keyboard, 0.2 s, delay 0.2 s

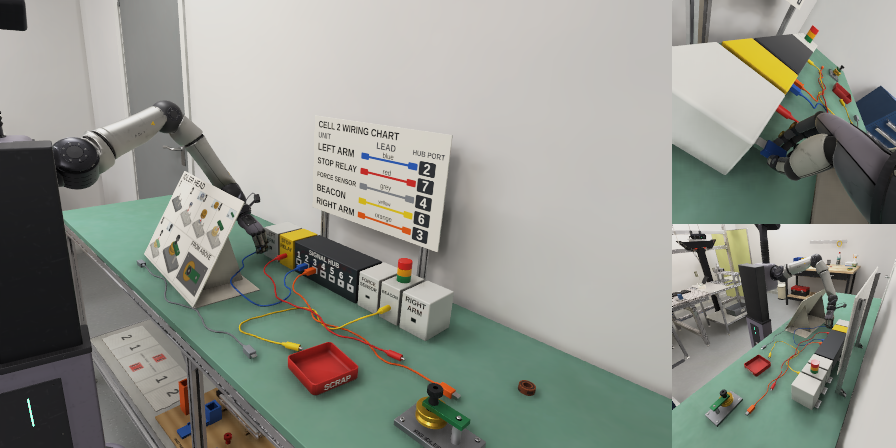R -215 536 1329, 19 97 15, 62 -1 -78, 13, tips 12 27 104, 18 51 106, 3 54 104, -10 51 101. Base. Camera 585, 1 32 95, 100 -4 0

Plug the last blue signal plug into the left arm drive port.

> d2 w2 x13
